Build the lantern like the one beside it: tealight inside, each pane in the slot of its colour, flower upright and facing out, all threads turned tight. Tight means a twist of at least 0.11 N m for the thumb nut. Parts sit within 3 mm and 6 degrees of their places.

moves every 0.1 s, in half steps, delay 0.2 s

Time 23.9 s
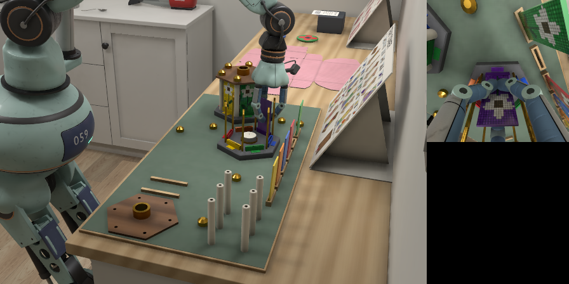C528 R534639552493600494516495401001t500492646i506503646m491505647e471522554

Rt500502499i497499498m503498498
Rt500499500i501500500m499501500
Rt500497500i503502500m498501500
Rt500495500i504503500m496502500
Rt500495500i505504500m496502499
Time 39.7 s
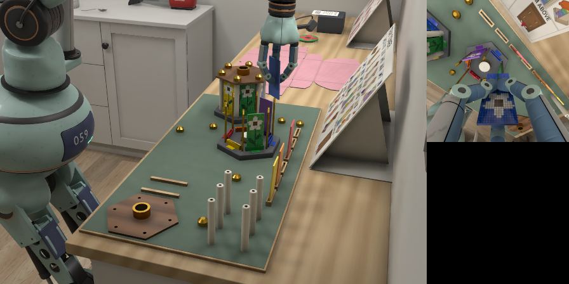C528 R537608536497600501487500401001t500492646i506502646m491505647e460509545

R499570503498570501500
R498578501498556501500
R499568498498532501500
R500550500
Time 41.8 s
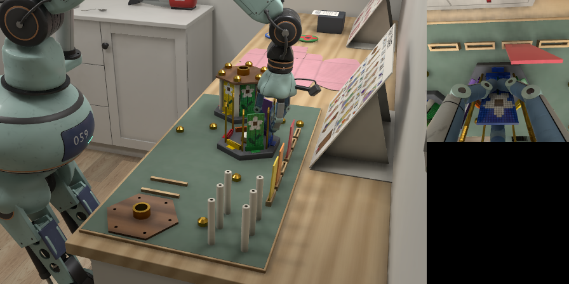C528 R537639538494600503423497436001t500492646i506503646m491505647e472524544

Rt500499500i501501500m499501500
Rt500497500i503502500m497501500
Rt500495500i504503500m496502500
hold
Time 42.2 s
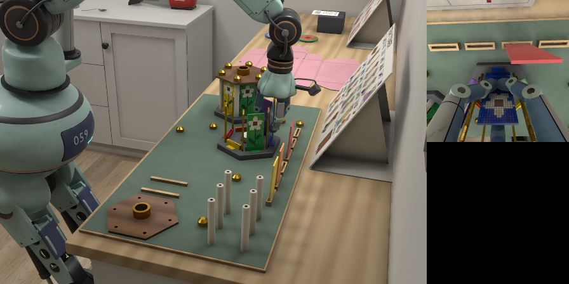C528 R537639538494600503423497436004t500491646i507503646m490506648e472524544

Ri504502500m498501500
Ri503502500
R500498500t500499500m500500499
R500478500
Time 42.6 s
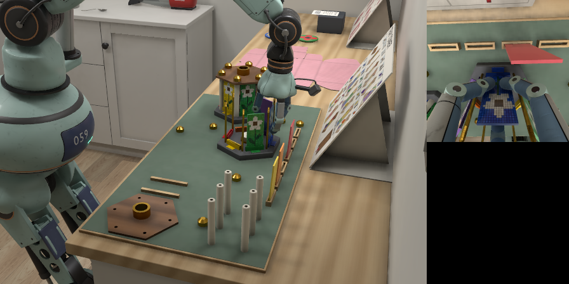C528 R537639538494600503423497436012t500486646i512506646m486508647e471524544

R500452500t500497500i502502500m499501499
R502422499
R502402496501498502500m499501500
R506408494501482502500
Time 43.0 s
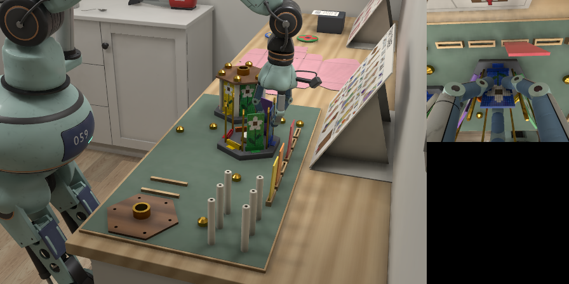C528 R537632538494600503423497436016t500484646i514508646m486508646e470522545

R509426492501464502500
R508452490499442503500
R508466490499424503500
R509476492501416502500
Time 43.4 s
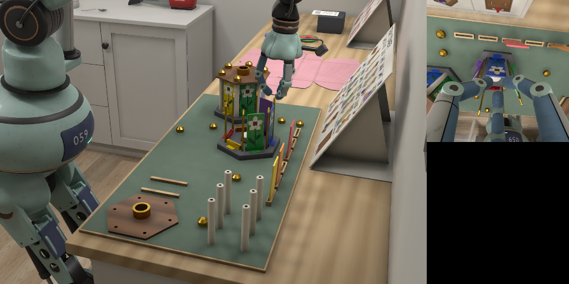C528 R538614536493600502436497423018t500483646i515509646m486508646e465515545

R509478492503414501500
R510480486503414501500
R514484484501414502500
R515490483501416502500
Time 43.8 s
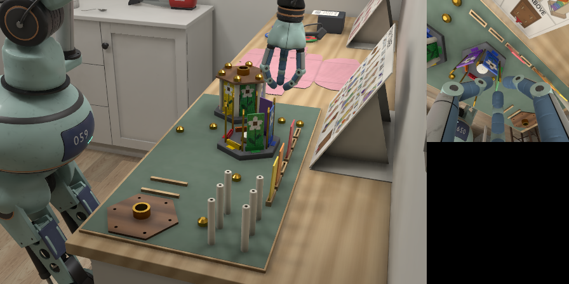C528 R540608534492600498494497400018t500483646i515509646m486508646e464514545

R516494480503414501500
R516500480503414501500
R514510481503414501500
R512518485506414501500
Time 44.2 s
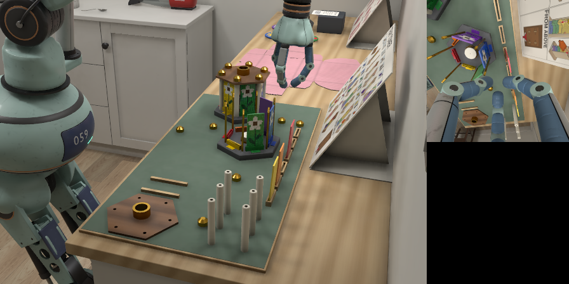C528 R543606530493600495554499416018t500483646i515509646m486508646e465516545

R508522490506416501500
R506524491504414500500
R503526493504414500500
R504528495504414500500
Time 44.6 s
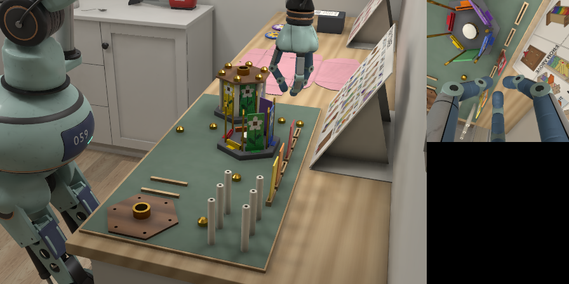C528 R546610527496600495594502465018t500483646i515509646m486508646e467518543

R502528496504414500500
R501528497504416500500
R501530497506418498500
R502534499504436500500
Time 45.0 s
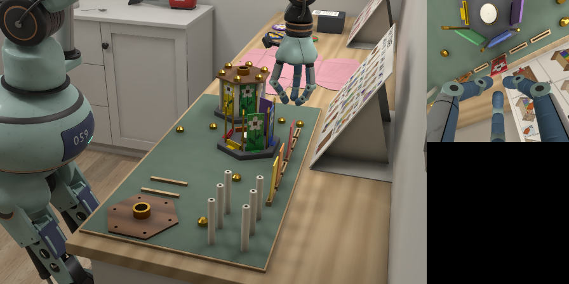C528 R546616526499600497596502529018t500483646i515509646m486508646e468519542

R502534499502458499500
R500524500502480499500
R500506500502494499500
hold
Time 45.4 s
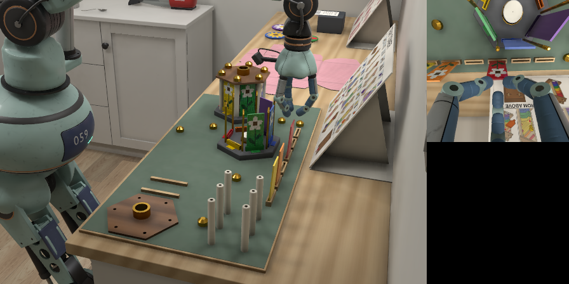C528 R547623526500600499576500565018t500483646i515509646m486508646e469522541

hold
R501522497
R501544497
R499566498
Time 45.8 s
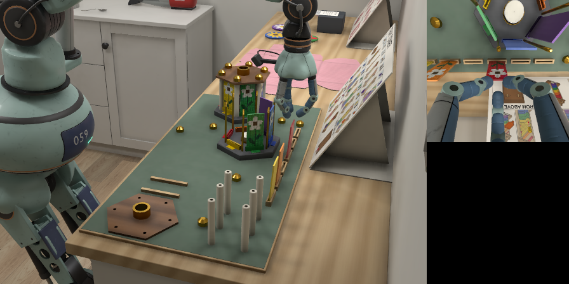C528 R547624526500600500575500566018t500483646i515509646m486508646e470522540

R497578499
R496568500
R498548501
R498524501
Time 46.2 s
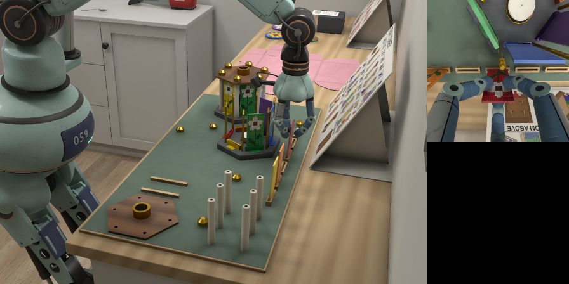C528 R546638526500600500576500566018t500483646i515509646m486508646e473528539

hold
R500500500
Rt500504500i496498500m503498500
hold
Rt500504500i496498500m504498500
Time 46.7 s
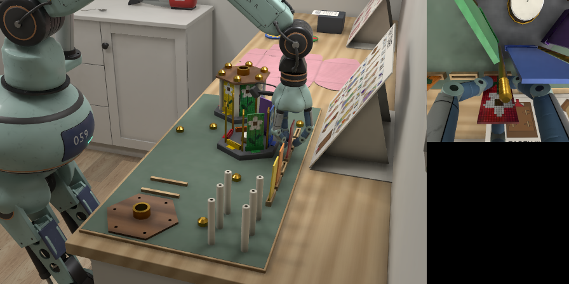C528 R546643526500600500576500566018t500483646i515509646m486508646e475531539

Rt500504500i496498500m504498500
Rt500504500i496498500m504498500
Rt500504500i496497500m504497500
Rt500499500i495497500m499500500
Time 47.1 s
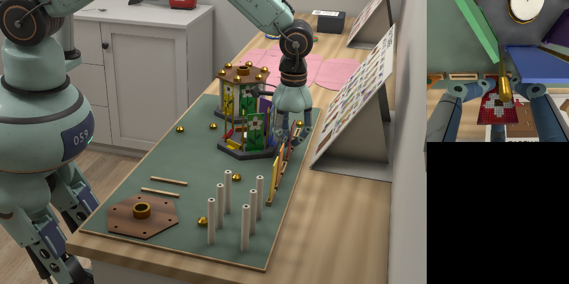C528 R546643526500600500576500566008t500488646i510506647m489506647e475531539

Rm499500499
Rt500503499i497499498m505497498
Rt500507498i494497496m510495496
Rt500509496i490495493m513493493
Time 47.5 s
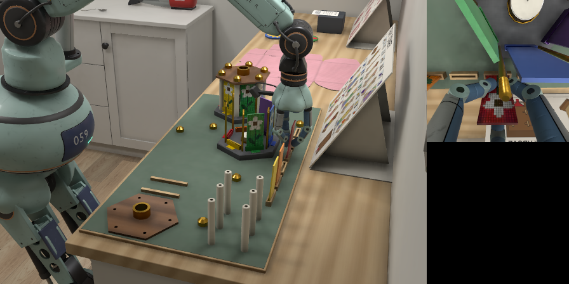C528 R546643526500600500576500566005t500489646i507504647m489506647e475531539

Rt500508496i489495493m513493493
hold
hold
R500476500
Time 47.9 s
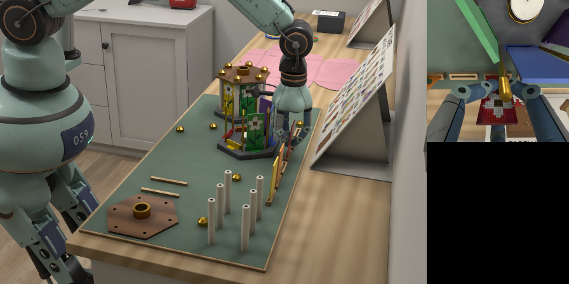C528 R546643526500600500576500566001t500492646i506503646m491505647e475531539

R502448499
R500418500
R498400504
R484392512
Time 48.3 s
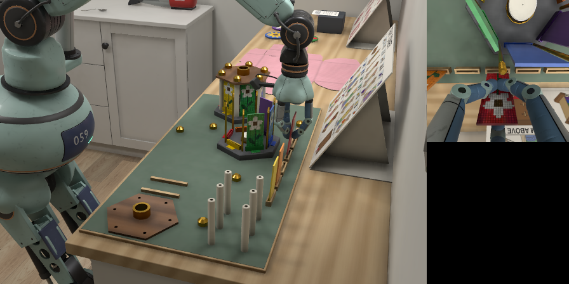C528 R546636526500600500576500566001t500492646i506503646m491505647e473528539

R468398520499500498500
R447410531
R430422542
R418440550500500500500
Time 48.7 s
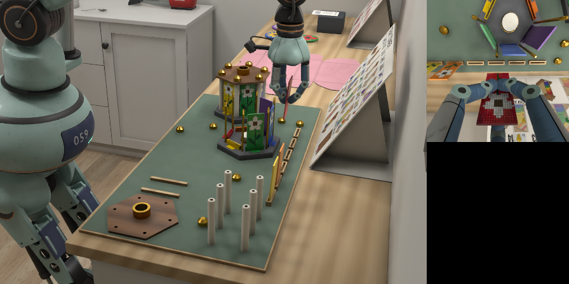C528 R541613529502600499576499565001t500492646i506503646m491505647e464515542

R411454554
R410464552500502500500
R413474550i490497494m512492492
R431504541500500500500
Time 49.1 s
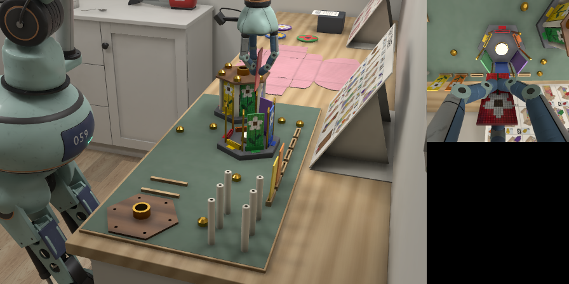C528 R523601540503600499576499565001t500492646i506503646m491505647e448499547

R451538531
R476574515500500500500
R493600504
R500612500
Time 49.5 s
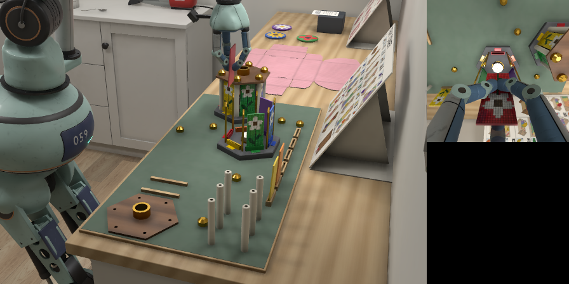C528 R510604548504600498576498565001t500492646i506503646m491505647e436491550

R500604500502502499500
R499582498
R499554498499500498500
R500526500
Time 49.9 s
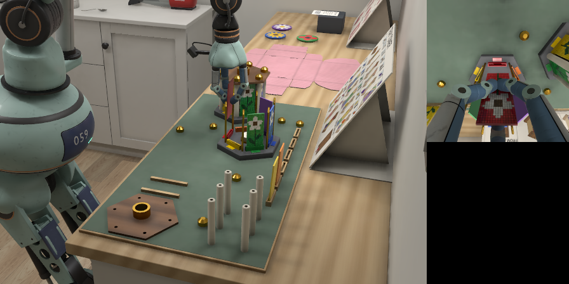C528 R510627548504600499576498564001t500492646i506503646m491505647e448498550

R500508500
hold
hold
R498508501496502498500
R499518503494504494500
